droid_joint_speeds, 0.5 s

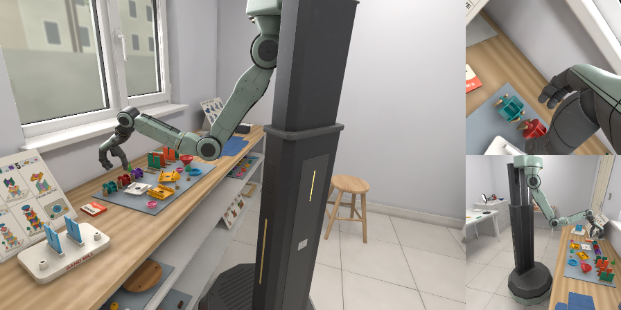R joints -49 23 90 -13 -81 4, 520 451 137, 7 -17 -98, 77 64 -6, 66, tips 19 13 149, 31 98 150, 8 99 150, -13 48 79. Torso joints 636. Base. Camera -619 633 595, 76 -55 -35, -57 -82 4

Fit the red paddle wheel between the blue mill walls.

[0.17, 0.03, -0.25, 0.00, 0.17, 0.11, 0.43, 0.000, 0.000, 0.000, 0.000, 0.000, 0.000, 0.000, 0.000, 0.000, 0.000, 0.000, 0.000, 0.000, 0.000, 0.000, 0.000]
